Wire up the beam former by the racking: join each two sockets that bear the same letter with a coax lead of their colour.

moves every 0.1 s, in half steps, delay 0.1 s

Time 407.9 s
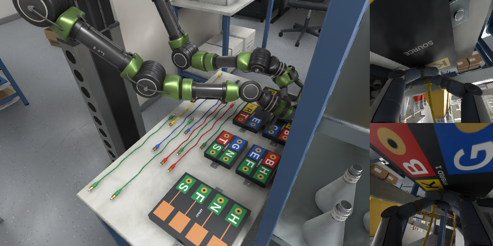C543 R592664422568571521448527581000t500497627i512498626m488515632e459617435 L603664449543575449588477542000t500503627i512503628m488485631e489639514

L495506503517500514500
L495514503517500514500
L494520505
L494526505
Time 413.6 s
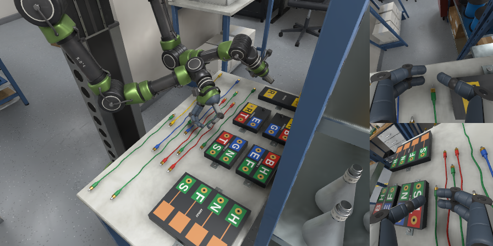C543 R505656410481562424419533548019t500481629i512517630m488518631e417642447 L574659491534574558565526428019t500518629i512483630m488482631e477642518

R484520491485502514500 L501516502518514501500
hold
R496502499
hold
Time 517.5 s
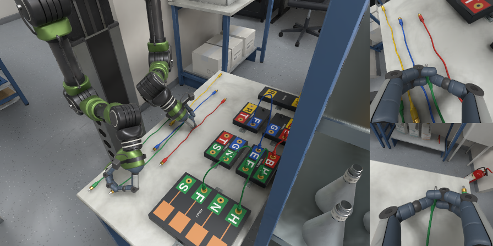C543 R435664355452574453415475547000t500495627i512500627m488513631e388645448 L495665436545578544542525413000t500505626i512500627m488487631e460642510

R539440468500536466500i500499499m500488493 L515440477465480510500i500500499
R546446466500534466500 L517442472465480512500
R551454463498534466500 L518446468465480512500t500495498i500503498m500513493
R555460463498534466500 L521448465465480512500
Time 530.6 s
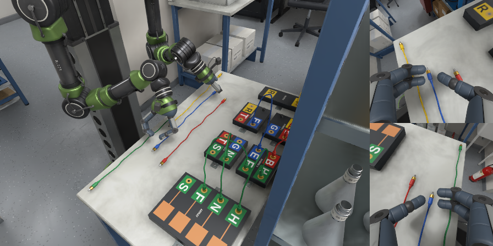C543 R462659403465574442406477526020t500481629i512518630m488518631e385644444 L523659481548575546541527413020t500519630i512482631m488482630e455644542

R502528501498482520500 L499526510519510493500
R502516501499490510500
L498504501
hold
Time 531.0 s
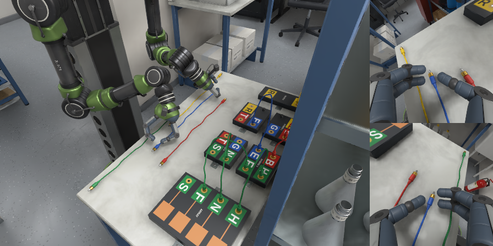C543 R463663403463568437408466517020t500481629i512518630m488518631e384644443 L523663482553568551537535414020t500519630i512482631m488482630e454644545

R498498501
hold
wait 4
R494508500 L497510503t500499500
R490520499500502500500t500503498i500498499m500498499 L494522505t500497498i500502499m500502499
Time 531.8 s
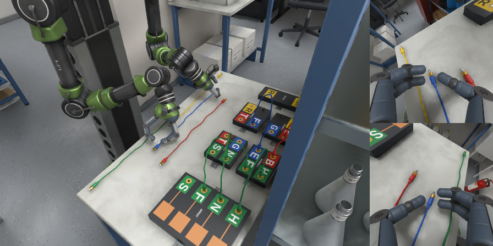C543 R463663403463569437407466517020t500481629i512518630m488518631e384644443 L523663482553568551537535414020t500519630i512482631m488482630e454644545

R487530500t500502500i500498500m500498500 L494532506t500498500i500502500m500502500
R491532501t500504498i500497499m500497499 L494534506t500497498i500503499m500502499
R496530501t500507497i500495498m500495498 L496532505498500499500t500494497i500505498m500504498
R498528501t500501500i500499500m500499500 L497528503t500500501i500500501m500500501
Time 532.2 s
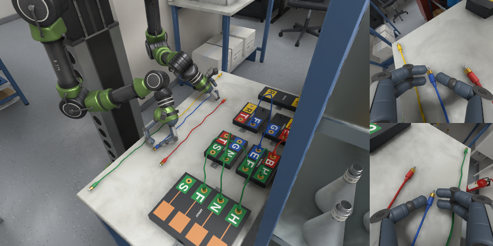C543 R461668403463568438408466518015t500484628i512516630m488516630e382644443 L522668483553568551537535414015t500516628i512484630m488484630e453643547

R498522501t500498502i500501501m500501501 L498522501i500499501m500499501
R498518501 L498516499
Lt500502501
Rt500497501 L498508501
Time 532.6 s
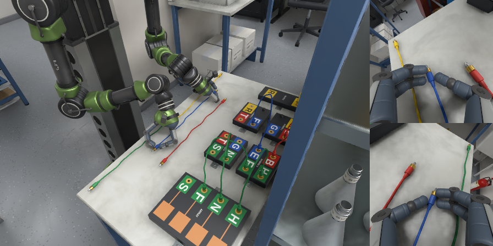C543 R461671403463568437408466518013t500486628i512516630m488516630e381644443 L522671483554568550538534414013t500514628i512484631m488484630e452643548

Rt500496502 Lt500504502
Rt500495503 Lt500505503
Lt500506503
Rt500494504
Rt500502502i500495500m500495500 Lt500498502i500505500m500505500
hold
Rt500503502i500495500m500495500 Lt500497502i500505500m500505500
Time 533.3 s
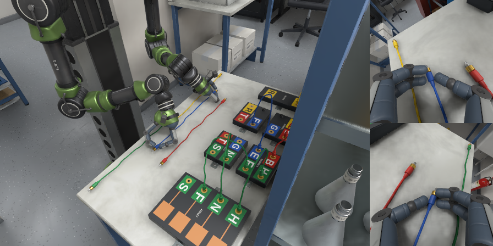C543 R461671403463569437407467518011t500487628i512514631m488515631e381644443 L522671483554568549538533413010t500513628i512486631m488485631e452643548

Rt500503501i500495500m500495500 Lt500497501i500505500m500505500
Rt500504501i500495500m500495500 Lt500496501i500505500m500505500
Rt500502500i500495500m500499500 Lt500495500i500505500m500505500
Rt500499500i500495500 L500508500t500500499i500501500m500501500
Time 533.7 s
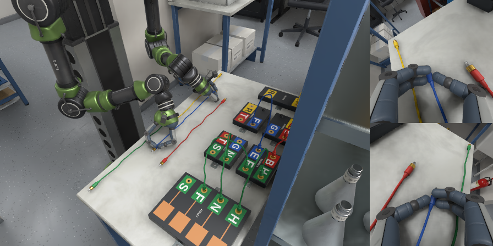C543 R461671403463569437408466518004t500490630i512508631m488514631e381644443 L522671483553568550537534414003t500509630i512492631m488486631e452643548

Rt500507495i500495497m500493497 Lt500493494i500505496m500507496
Rt500514489i500491493m500487494 Lt500486488i500510492m500514492
Rt500519484i500487490m500482490 Lt500482485i500514490m500519490
R499502502t500515488i500490492 L498502499t500487490i500511493m500519490
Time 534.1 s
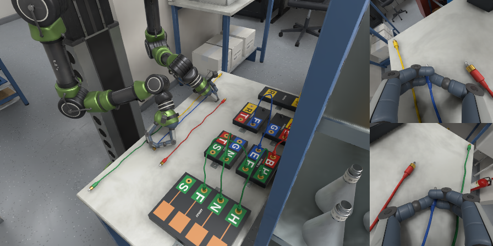C543 R461671403463569438408466518000t500495625i512502627m488514630e381644444 L522671483553568550537534414000t500504625i512497627m488485630e452643548

R501494502t500513491i500491494m500480489 L496494499t500488492m500520490
R503482505501502496500i500492495 L497482497496496501500m500521489
R505466506505506491500t500513492 L498466493487492500500i500508495
R508448509510510482500t500511494i500494497m500482490 L501448490477484499500t500489494i500506497m500518490
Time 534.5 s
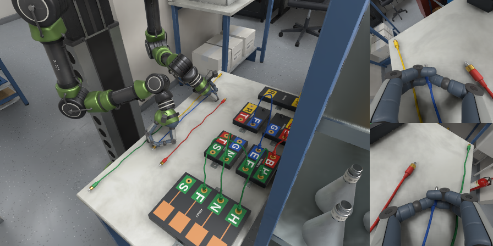C543 R461670403463569438407467518000t500496625i512500626m488514630e382644443 L522670483552569550538533414000t500504625i512500626m488486631e453643548

R512436510514516475500t500507497i500497498m500485492 L502436486469478499500t500493496i500504498m500515491
R517428514517518472500t500504499i500499499m500488493 L510428482465472500500t500496499i500501499m500512493
R521422515520520470500t500503499i500500499m500488493 L517426478462470501500t500497499i500501499
R526422516520520469500 L527426473460470500500
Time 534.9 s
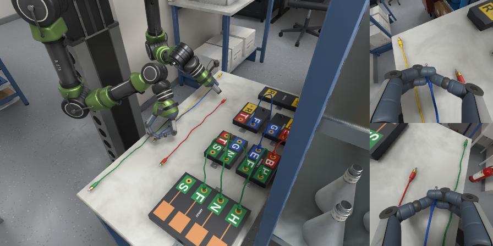C543 R464660405468579447405478524000t500495627i512502628m488514631e384644444 L523660480547577543549519415000t500505627i512499628m488486631e453644545

R531422516520520469500 L536430471460470500500
R537424516518520468500 L544438467460470500500
R541426517518520468500 L550444465460470500500
R547432517520520469500 L557454463461470498500
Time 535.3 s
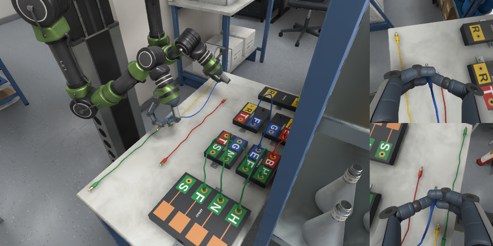C543 R469648408478589460406492533000t500495627i512502628m488514631e393645443 L529649475540586532563500422000t500505627i512498628m488487631e457645536

R552436516520520469500 L560460460461470498500
R556442515520518469500 L563468459461470498500
R562448515518518468500 L566474455458470500500
R567454514518518468500 L566482455458470500500t500496499m500513492
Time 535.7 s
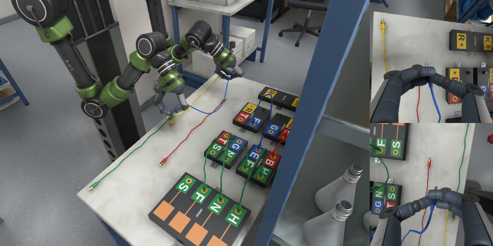C543 R479637411491596472410504543000t500495627i512502628m488514631e404644442 L539643468535592518575484436000t500505627i512498628m488487631e463645526

R570462511520520469500t500504499i500497499m500487492 L565488453458470500500
R573470508520520469500 L565492453461470498500t500494498i500504498m500514491
R576480505521520467500 L563496450461470498500t500496499i500503499m500513492
R579490503519520466500 L560502447461470498500t500494497i500504497m500515490
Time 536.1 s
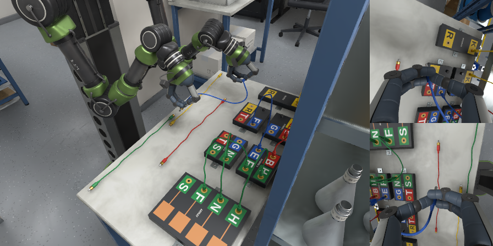C543 R491631413506598483417514554000t500495628i512502628m488513631e414642440 L550641459533594503585471456000t500505627i512498628m488487631e470644520

R580500499519520466500 L557506444459470498500i500504497m500514490
R578508497520518469500 L555510444458472500500t500494497m500515490
R578516492520518469500 L552512441458472500500t500495498
R575524487521518467500t500506497i500496497m500485490 L548518439460472500500t500496500i500502499m500513491
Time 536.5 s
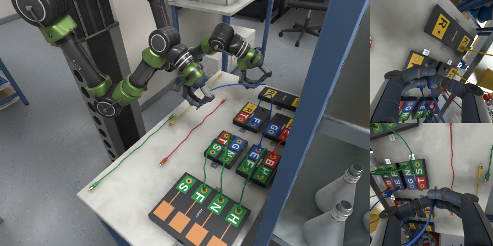C543 R505632413523597493427522564000t500494628i512502628m488513631e418641439 L560642450534593487591463478000t500505627i512499628m488487631e474642515

R572532484519520466500t500506498 L543520436461470498500
R568538483519520466500 L537524434461470498500i500502498
R563544480519520466500t500508496i500495496m500484488 L529524432459470498500
R559548478519520466500t500510494i500494495m500482487 L522528429458470500500
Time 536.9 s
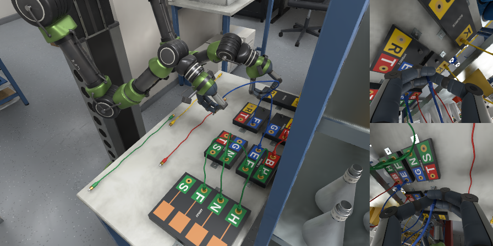C543 R518637410540592500439526575000t500495628i512501628m488513631e417641438 L568646439538588472592461503000t500506628i512498628m488487631e478641512

R557554478518520468500t500512492i500492494m500480485 L514530427458470500500
R554556475518520468500t500513491i500491493m500479484 L506532426458470500500
R550558474518518468500t500514491m500478483 L496532424459470498500
R544558474521518467500i500491493 L490530430458470500500
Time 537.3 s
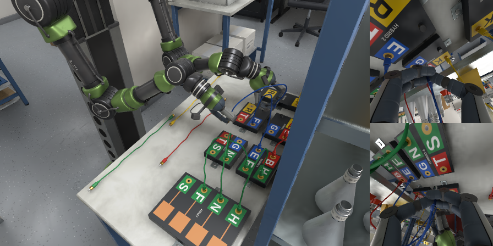C543 R528645406556583504453527584000t500495627i512500627m488514631e414642438 L571651426544580459590465527000t500505628i512498628m488487631e479640508

R537554476521518467500i500491494m500477483 L484528436460470500500t500492494i500504498m500511495
R530546478518518468500 L482522449462472501500
R522536484515516473500 L481518459466476500500
R514526488510512480500t500511495i500494496m500479485 L485510473475482499500
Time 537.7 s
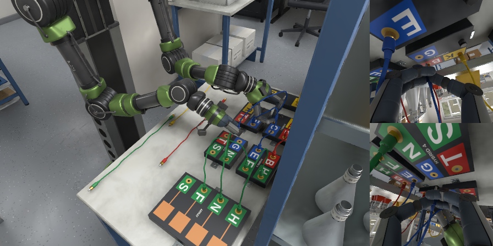C543 R535654402570571507467524591000t500495627i512499627m488514631e410643438 L569656416551570451583473548000t500505627i512499628m488486632e478639505

Rt500507498i500497498m500481487 L490506486485488500500
R502504499t500504500i500499499m500484488
R500500500501502498500t500503500i500499499m500485489 L498500499
hold
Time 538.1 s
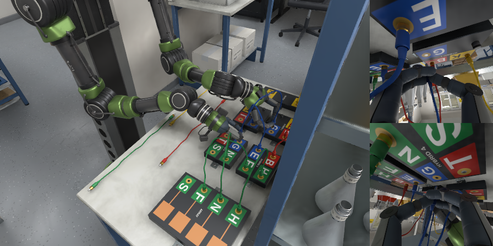C543 R537657401575566507472523593000t500495628i512500628m488513631e409643438 L568657413555566448580478556000t500505627i512499628m488486632e477639504

hold
hold
R498510501494496492500 L497510503497504491500
R498520501490492484500 L496520505493506481500
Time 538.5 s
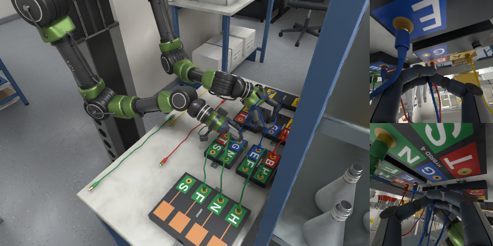C543 R537657401576565506472523593000t500494629i512501628m488513631e409643438 L568657413555566448580478556000t500505627i512499628m488486632e477639504

R496526501 L494526506
R495522503494494492500 L496520505495504488500t500491494i500505497m500513493
R498516501 L497518503t500489492i500506496m500515492
R499516502 L499518502t500487490i500508494m500517490
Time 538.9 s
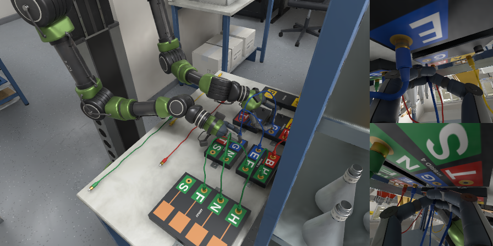C543 R536660401579560506471529591000t500494629i512501628m488513631e405644439 L567660413558560445579473555000t500505627i512499628m488486632e475640507

Lt500485488i500509493m500518489
Lt500484487i500510493m500520488
Rt500510492i500497497m500488494 Lt500483486i500510493m500521487
Rt500512491i500495496m500486493 L501506502
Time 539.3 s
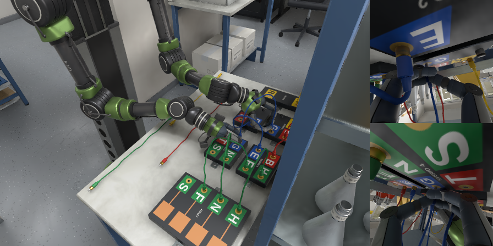C543 R536661401580560507470529591000t500494629i512501628m488513631e405644439 L567661413558559445579473555000t500504627i512501627m488486632e475641507

Rt500514490i500494496m500484492
Rt500515489i500492495m500482490
Rt500516487i500491494m500481489
Rt500517486i500490493m500479488
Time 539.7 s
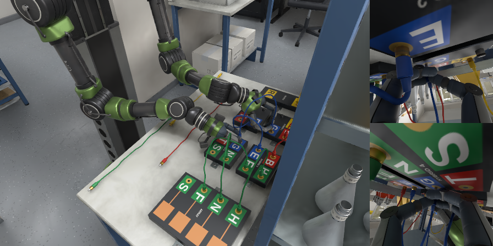C543 R536662401580560507470529591000t500496627i512500627m488514632e405644439 L567661413559559445579473555000t500504627i512501627m488486632e475641507

L499502502
L499496502
L501490502
L506484502
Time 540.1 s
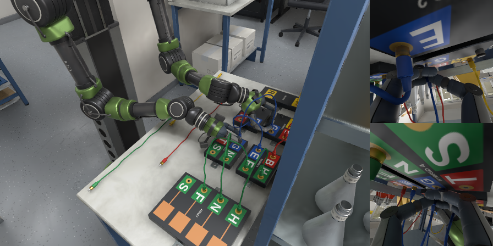C543 R536662401580560507470529591000t500496627i512498627m488514632e405644439 L567661413558559445579473555000t500504626i512501627m488486632e475641507

L506482502
hold
hold
Lt500487490i500507496m500518490
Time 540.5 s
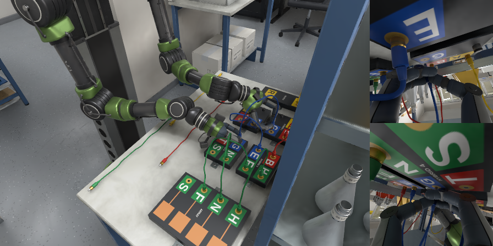C543 R537662401580560507470529591000t500496627i512498627m488514632e405644439 L568659413559559445579472555000t500504626i512501627m488486632e475640507

L500498500t500490493i500504497m500515492
Lt500493496i500501499m500512494
hold
L499498502
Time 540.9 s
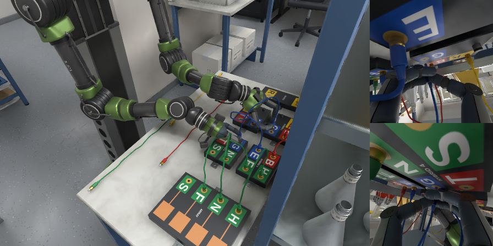C543 R537662401580560507470529591000t500496627i512498627m488514632e405644439 L568659413559559445579472554000t500504627i512499628m488486632e475640507

hold
L498500501502504494500
L498504501502506492500
L497508503502504492500
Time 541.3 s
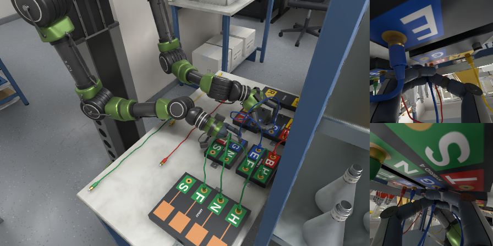C543 R537662401580560507470529591000t500496627i512498627m488514632e405644439 L568659413559559444579471554000t500504627i512499628m488486632e475640507

L497512503
L499516502t500491494i500504497m500513493
L499516502t500489492i500506496m500515492
Lt500487491i500507495m500517491
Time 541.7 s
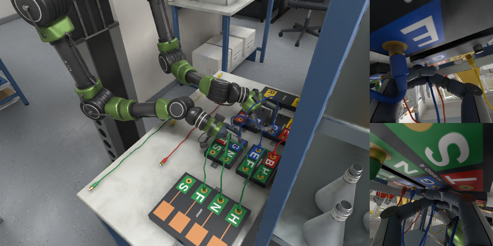C543 R536662401580560507470529591000t500496627i512498627m488514632e405644439 L568661413560558444579469552000t500504627i512499628m488486632e474641508

Lt500486489i500509494m500518489
Lt500484487i500510493m500520488
Lt500483486i500510493m500521487
hold
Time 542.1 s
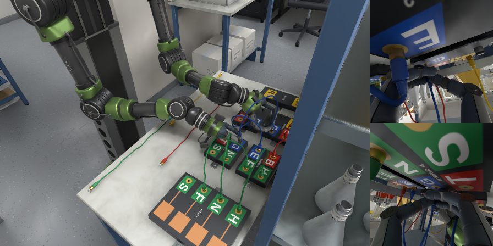C543 R536662401580560507470529591000t500496627i512498627m488514632e405644439 L568661413559558444579469552000t500504627i512501627m488486632e474641508

hold
R499506502 L501508502
R499508502 L502512501
R499512502500500506500 L502514501505502504500
R499516502500500515500 L501518502513502512500
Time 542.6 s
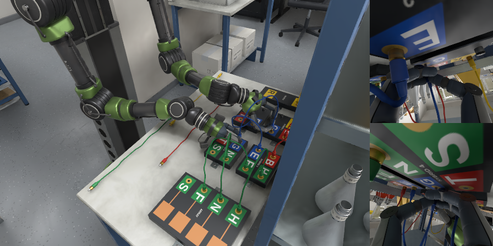C543 R536662401580560507470529591000t500496627i512498627m488514632e405644439 L568662413560558444579469553000t500503627i512501627m488486632e475641508

R499518502499500523500 L501520502519500519500
R499522502498500527500 L501524502522500524500
R499520502499500525500 L501524504519500519500
R498522501 L501522504
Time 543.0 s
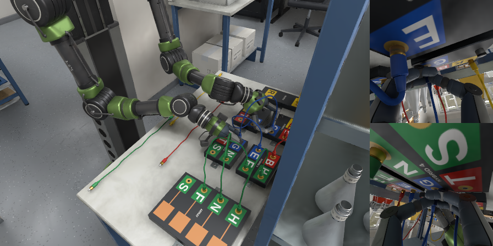C543 R537663401573568506467527591000t500496627i512498627m488514632e408643438 L568663413553568450582472550000t500503627i512501627m488486632e477639505

R498526501 L498526506
R496530501 L498530506
R496536501 L498536506
R496540501 L498540506
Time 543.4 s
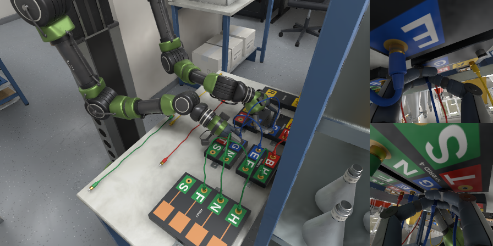C543 R537664401570571506466526591000t500496627i512498627m488514631e410643438 L568664413551571451583473549000t500503626i512502627m488486632e478639503

R496540501 L498540506
R496546501 L498546506
R496548499 L500548506
hold
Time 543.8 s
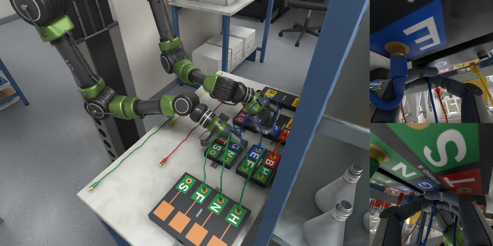C543 R537664401571570506467526591000t500495627i512497626m488513631e410643438 L568664413551570451583474549000t500504627i512503626m488486632e478638503

R496530499 L500530506
R496506499 L500506506
R496498499 L500498506
hold
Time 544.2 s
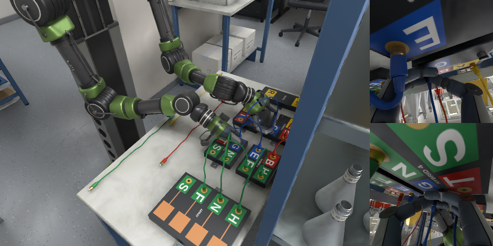C543 R537664401570571506466525591000t500495626i512497626m488513631e411643438 L568664413550572452583474549000t500504626i512502626m488486632e478638503

R496498501 L498498506
hold
hold
L498498501500500500500
hold
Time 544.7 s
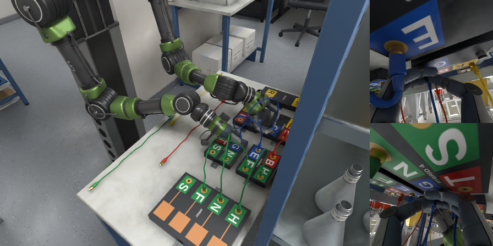C543 R537664401569572506466525591000t500496627i512498626m488514632e410643438 L568664413551572452583474549000t500503627i512502627m488486632e478639503

hold
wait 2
Rt500515488i500495496m500481489 L499498504t500486488i500506495m500520488
R496498501t500504495i500504500m500490493 L498498506t500497496i500496500m500511494
Rt500491501i500515503m500500497 Lt500510501i500485503m500500497
